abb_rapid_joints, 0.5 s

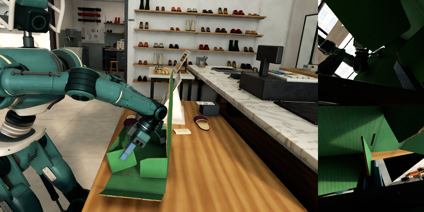R joints 95 4 -123 61 -57 101 -154, 442 -104 65, -51 -33 -79, 42 -90 11, 2. L joints 56 55 -77 83 -13 58 -78, 485 147 114, 6 -99 -9, 87 10 -48, 106. Torso joints 354. Base. Camera 675 -894 484, -13 96 -26, 99 15 5
T_ROB_R: MoveAbsJ [95.4,4.3,-122.6,61.3,-57.2,101.3,-153.6], vmax, fine, tool0;
T_ROB_R: g_MoveTo 2.4;
T_ROB_L: MoveAbsJ [56.2,55.3,-76.9,83.3,-12.8,57.7,-77.9], vmax, fine, tool0;
T_ROB_L: g_MoveTo 106.1;
Set_torso [354.4];
Set_base [0.0,0.0,0.0];

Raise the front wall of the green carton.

T_ROB_R: MoveAbsJ [94.8,4.5,-122.8,61.2,-57.5,100.4,-153.5], vmax, fine, tool0;
T_ROB_R: g_MoveTo 0.0;
T_ROB_L: MoveAbsJ [50.1,53.6,-72.3,81.1,-16.2,59.5,-98.0], vmax, fine, tool0;
T_ROB_L: g_MoveTo 103.7;
Set_torso [353.4];
Set_base [0.1,-0.1,0.0];
